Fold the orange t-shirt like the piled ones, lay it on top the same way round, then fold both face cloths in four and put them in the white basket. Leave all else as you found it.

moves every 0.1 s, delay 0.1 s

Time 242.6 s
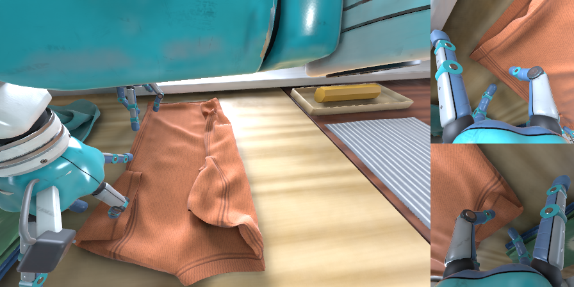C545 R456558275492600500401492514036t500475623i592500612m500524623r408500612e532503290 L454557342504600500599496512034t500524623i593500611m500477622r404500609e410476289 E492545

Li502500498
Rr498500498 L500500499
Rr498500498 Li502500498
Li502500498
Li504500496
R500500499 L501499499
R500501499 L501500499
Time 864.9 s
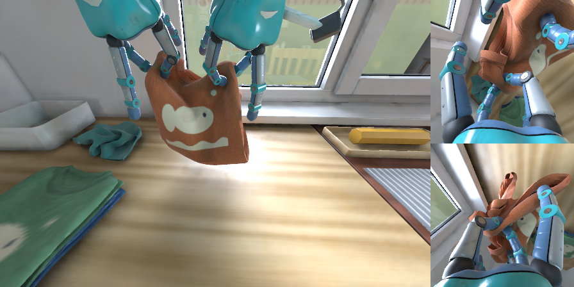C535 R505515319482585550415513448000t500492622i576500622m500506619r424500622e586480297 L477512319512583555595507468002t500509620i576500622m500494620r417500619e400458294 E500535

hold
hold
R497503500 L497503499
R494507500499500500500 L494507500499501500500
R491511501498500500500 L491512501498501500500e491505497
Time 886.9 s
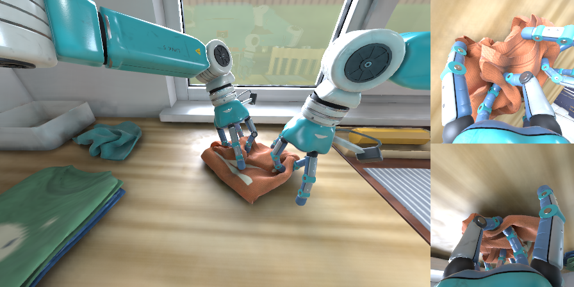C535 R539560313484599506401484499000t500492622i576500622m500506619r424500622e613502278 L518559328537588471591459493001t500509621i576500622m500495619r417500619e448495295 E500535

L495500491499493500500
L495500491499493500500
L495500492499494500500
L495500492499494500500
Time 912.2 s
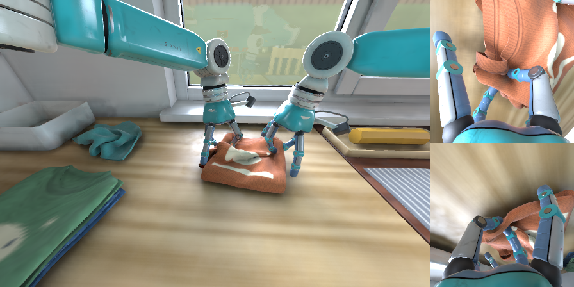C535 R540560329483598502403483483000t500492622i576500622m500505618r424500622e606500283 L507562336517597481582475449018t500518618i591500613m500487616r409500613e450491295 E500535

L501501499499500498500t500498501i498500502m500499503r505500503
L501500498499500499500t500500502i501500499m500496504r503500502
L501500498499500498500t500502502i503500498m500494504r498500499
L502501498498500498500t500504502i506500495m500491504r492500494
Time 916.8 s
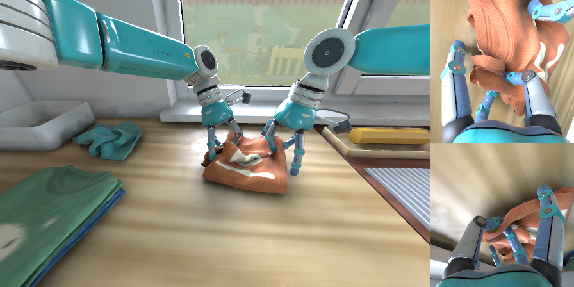C535 R540559329483598502403483483000t500492622i576500622m500505618r424500622e606499283 L510561334536589471576454454006t500512620i577500621m500492618r424500622e448495294 E500535

R500490499 L500485498505500502500
R500489497503499500500 L499484497507500502500t500484490
R500488496504499500500 L500484496508500501500
R499488495505499500500 L500484495509500501500
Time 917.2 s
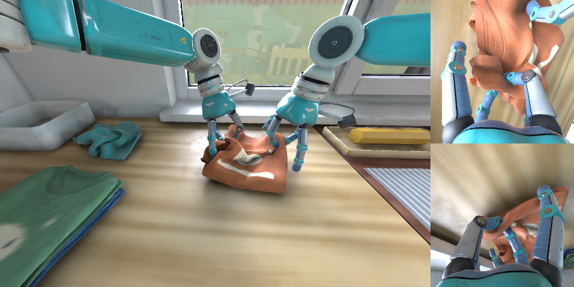C535 R540555329483598505403484482000t500492622i576500622m500505618r424500622e607498283 L510555334533592479577461450006t500512620i577500622m500492618r424500622e441491297 E500535

R499487494505498500500 L500484494509500502500t500484490m500519487
R499486493505498500500 L500484493508500502500
R499486492504499500500 L500485491508500501500
R499487492504499500500t500519487 L499487491507500501500t500484490
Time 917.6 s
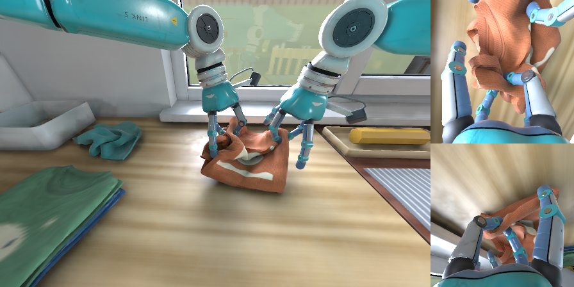C535 R540550327483598512403486478000t500492622i576500622m500505618r424500622e610496282 L510549332531595491578469446006t500511620i577500622m500492618r424500622e433486299 E500535

R499488493504499500500 L499489492506500501500m500520486
R500491494503499500500 L500491494505500501500
R500493495 L500493496504500501500
R499495497 L500496497
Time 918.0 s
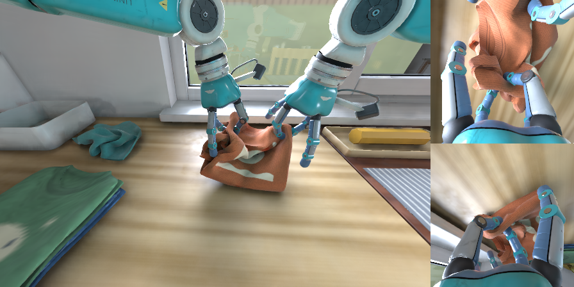C535 R540546324483597516404487476000t500492622i576500622m500505618r424500622e613494281 L510545329530595500579475444006t500511621i577500622m500492618r424500622e429481300 E500535

L500498498
hold
R500499499
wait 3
R500499499501500500500
hold
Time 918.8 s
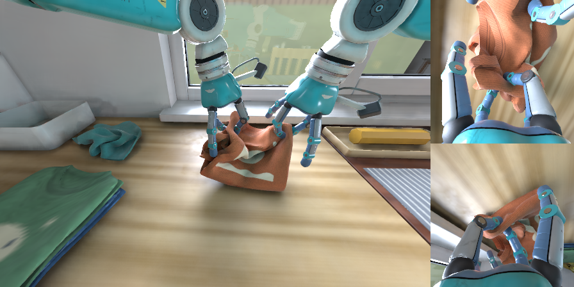C535 R539545324483597516404487476000t500492622i576500622m500505618r424500622e613494281 L510545329530596501579476443006t500511621i577500622m500492619r424500622e429480300 E500535

hold
hold
hold
hold
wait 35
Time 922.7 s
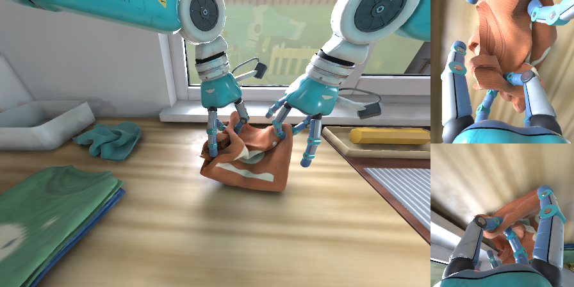C535 R539546324483597517404487476000t500492622i576500622m500505618r424500622e613494281 L510545329530596501579476443006t500511621i577500622m500492619r424500622e429480300 E500535

hold
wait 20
R499495497501500500500 L499495497502500500500
R497492496503500500500 L497491495504500500500
R496488494506500500500 L495487494506500500500
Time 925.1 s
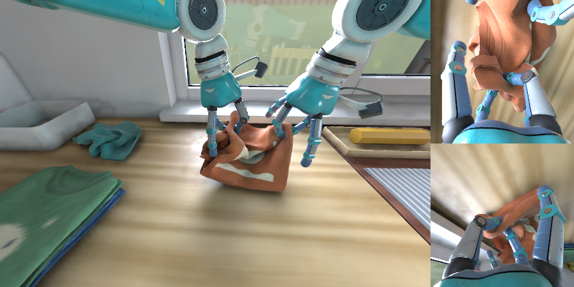C535 R539545323483597518404487476000t500492622i576500622m500505618r424500622e613493281 L509544328530596502579477443006t500511621i577500622m500492619r424500622e428480300 E500535

R495486493507500500500 L494484493507500500500
R493484492509499500500 L492481491509500500500
R491482491510499500500 L491480489510500499500
R490480490510500500500 L490479489510500499500
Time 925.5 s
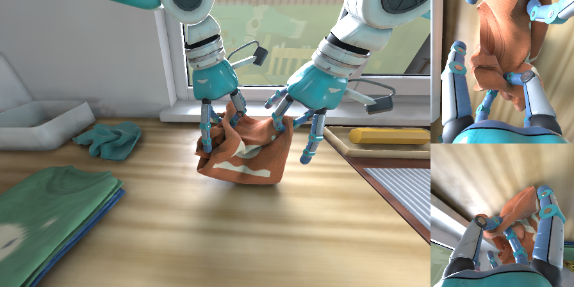C535 R536539321483594529404490474000t500492622i576500622m500505618r424500622e614492281 L506538325530594514579484441006t500511621i577500622m500492619r424500622e423474300 E500535

R490480491510500500500 L490479490510500500500
R490481492510500500500 L490478491510500500500
R490481492510500499500 L489479492509500500500t500484490
R489481492510500499500 L488479492509500500500
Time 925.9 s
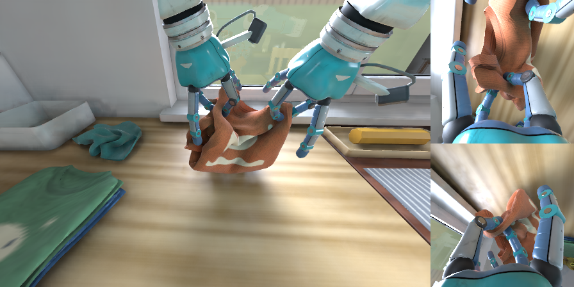C535 R532531318483589543404495473000t500492622i576500622m500505618r424500622e612490283 L502529322531591528579492439006t500511621i577500622m500492619r424500622e416467300 E500535

R488482493509500500500 L488479492509500500500
R487481494509500500500 L488479492509500500500m500521485
R487482494509500500500 L487480493509500500500t500484489
R488483495508500500500 L488482494508500500500
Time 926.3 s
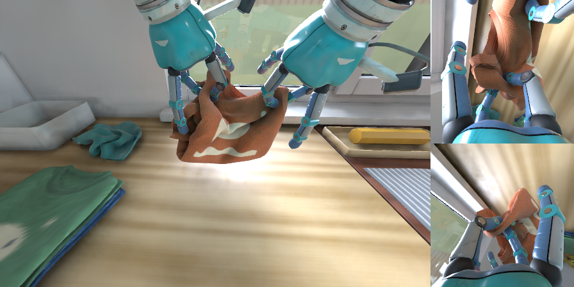C535 R526523316484582555404500472000t500492622i576500622m500505618r424500622e608489286 L497520319531586540579500439006t500510621i577500622m500492619r424500622e410462298 E500535

R490486496506500500500 L490485495507500500500
R493488497505500499500 L492488496505500500500
R494492497504500499500 L494491497503500500500
R497495498 L497494498502500500500
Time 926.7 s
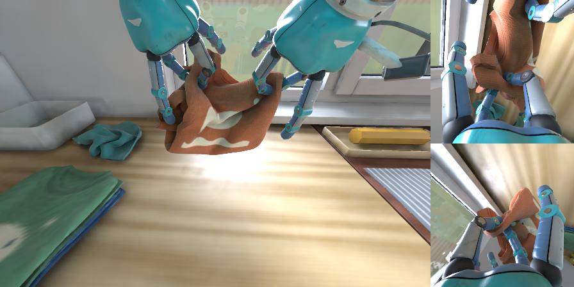C535 R523518315485577562404503473000t500492622i576500622m500505618r424500622e602487290 L492515317531582548579506439006t500510621i577500622m500492619r424500622e405458296 E500535

R499497499
L500499499
hold
hold
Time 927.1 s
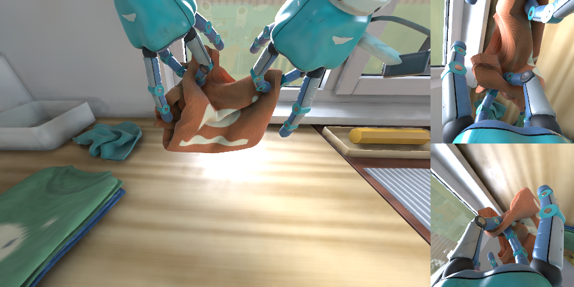C535 R522517315485576563404503473000t500492622i576500622m500505618r424500622e601487290 L492514317531581549579506439006t500510621i577500622m500492619r424500622e404458296 E500535

hold
hold
hold
hold
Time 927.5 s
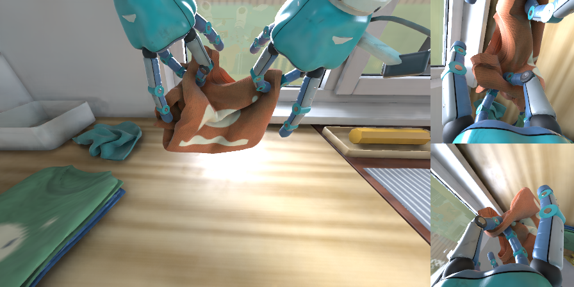C535 R522517315485576563404503473000t500492622i576500622m500505618r424500622e601487290 L492514317531581549579506439006t500510621i577500622m500492619r424500622e404458296 E500535

hold
hold
hold
hold
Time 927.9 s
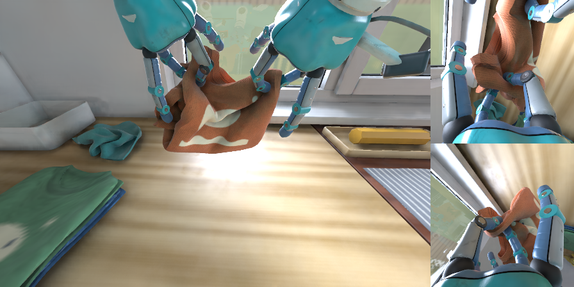C535 R522517315485576563404503473000t500492622i576500622m500505618r424500622e601487290 L492514317531581549579506439006t500510621i577500622m500492619r424500622e404458296 E500535

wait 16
R506499501498500501500 L506499502498501500500
R513499504496500501500 L513500505496501500500
R520499507494500500500 L521501507494500500500e519498506
R523499509491500500500 L524502509492500500500
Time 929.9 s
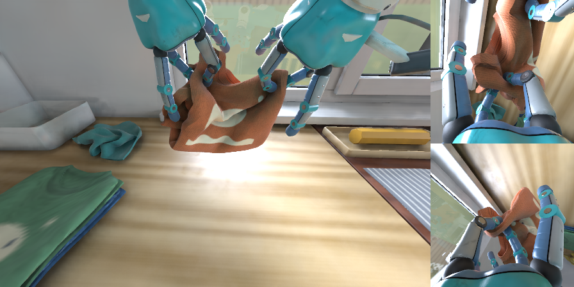C535 R526517316484579560404501473000t500492622i576500622m500505618r424500622e605486289 L496515319532583545579504438006t500510621i577500622m500492619r424500622e406458297 E500535

R526499510489500500500 L527503510489500500500
R528500510488500500500 L529504511488500501500
R527501509487500500500 L527504510487500501500
R524501507487500501500 L524505509487500500500
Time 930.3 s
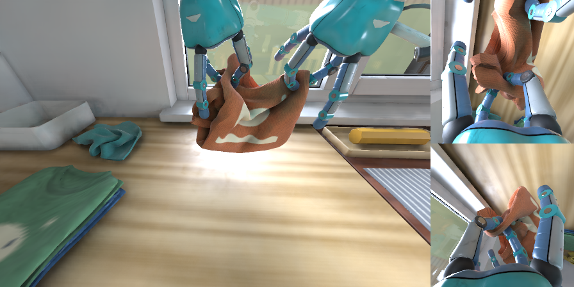C535 R537518320484588546404496473000t500492622i576500622m500505618r424500622e615483283 L508517323530590531579494439006t500510621i577500622m500492619r424500622e418459300 E500535

R520502506487500501500 L520506507487500500500
R517502506487500500500 L517506506487500500500
R514502504487501500500 L514506504488500500500
R510502503487500501500 L511507503488500500500
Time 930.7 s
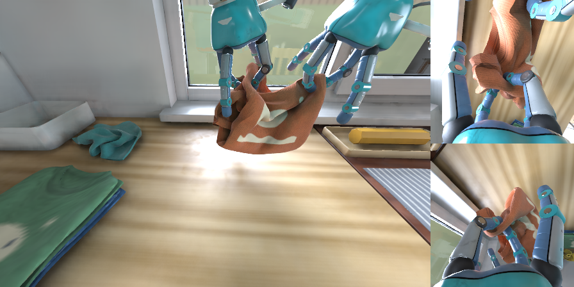C535 R546519322483595527404490474000t500492622i576500622m500505618r424500622e620480279 L516520326530595512579482441006t500511621i577500622m500492619r424500622e429464301 E500535

R507503502487500501500 L508507502487500500500
R505504501487500500500 L505507502488500500500
R502505500490500500500 L502508500491500500500
R499505499494500500500 L499508498494500500500
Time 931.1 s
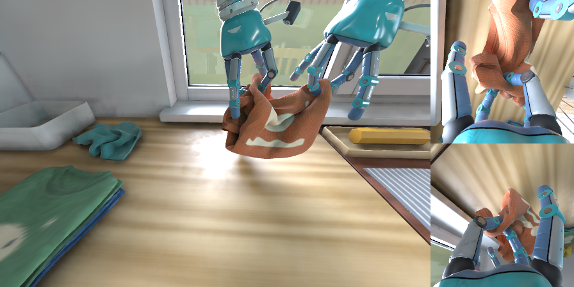C535 R548522323481598508404484477000t500492622i576500622m500505618r424500622e619481280 L519524327530595494579472445005t500511621i577500622m500492619r424500622e436469301 E500535

R496506496496500500500 L495508496496500500500
R492507493497500500500 L492509494497500500500
R488509492497500500500 L488510492497500500500t500483489
R485510490497500500500 L485510491497500500500
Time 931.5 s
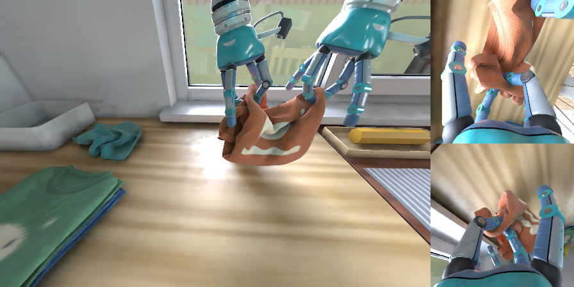C535 R546525321481598502404482478000t500492622i576500622m500505618r424500622e617483281 L517528325530595488579469447005t500511621i577500622m500492619r424500622e436473301 E500535

R482511488497500500500 L481510489497500500500
R479511487498500500500 L479510487497500500500
R479510488498500500500 L479510487497500500500
R481509488498500500500e487505507 L481509488
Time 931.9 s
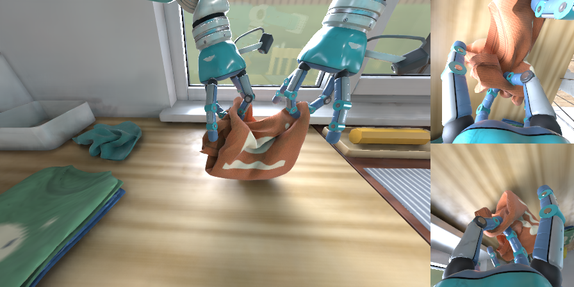C535 R538531316481598498404481478000t500492622i576500622m500505618r424500622e613486284 L509533320529594484579467448005t500511621i577500622m500493619r424500622e428476301 E500535

R484507490 L484506490498500501500
R487505492499500500500 L487504492
R493502496 L493501495499500500500
hold
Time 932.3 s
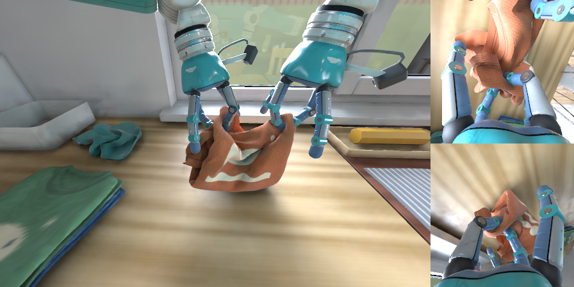C535 R531534313481598496404481479000t500492622i576500622m500505618r424500622e608488286 L502537317529594482579466449005t500511621i577500622m500493619r424500622e420477300 E500535

R500498499 L500498499
hold
hold
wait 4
R498500499 L498501499
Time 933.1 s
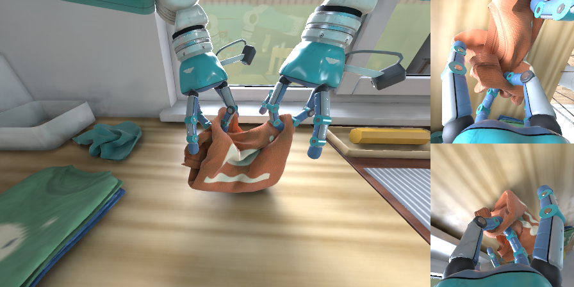C535 R531534313481598496404481479000t500492622i576500622m500505618r424500622e608489286 L502537317529594482579466449005t500511621i577500622m500493619r424500622e419478300 E500535

R495502499 L495503499
R492504499 L492505500
R490505500 L490506500
R488506500 L488509500
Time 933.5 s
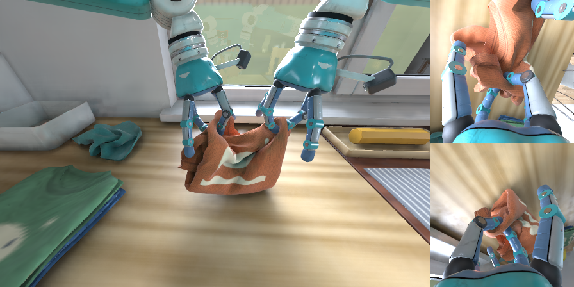C535 R529536313481598496404481479000t500492622i576500622m500505618r424500622e606490287 L499539317529594482579466449005t500511621i577500622m500493619r424500622e418479300 E500535

R487507500 L487510500
R486507499 L486510499
R487507499 L487510499
R488508499 L488511499
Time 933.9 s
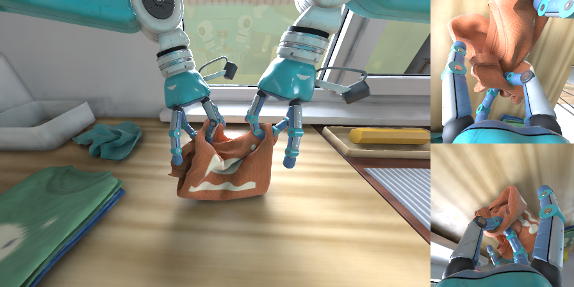C535 R523539313481598496404481479000t500492622i576500622m500505618r424500622e601492289 L494543317529594482579466449005t500511621i577500622m500493619r424500622e413481298 E500535

R488508500 L488510500
R489507501 L488510501
R489507503 L489510503
R490507506 L490510507
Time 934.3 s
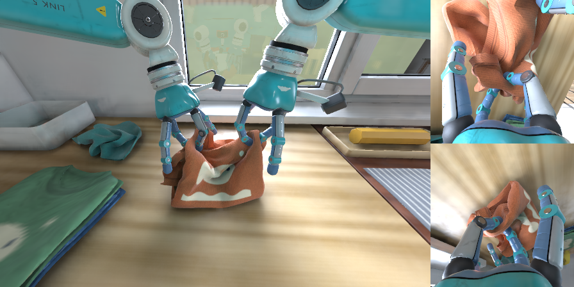C535 R518543314481598496404481479000t500492622i576500622m500505618r424500622e596494290 L489549318529594482579466449005t500511621i577500622m500493619r424500622e410483297 E500535

R490507509 L491510510
R491506511 L492510511
R492506512 L492509513
R492506512 L492508513
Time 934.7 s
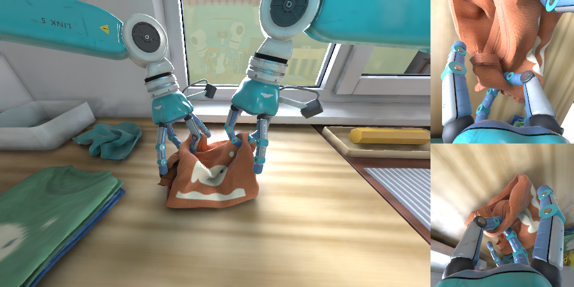C535 R514547318481598496404481479000t500492622i576500622m500505618r424500622e591496291 L485554322529594482579466449005t500511621i577500622m500493619r424500622e409486296 E500535

R493507512 L493508512
R493506512 L494507513
R494505512 L495506514
R495504512 L496505513
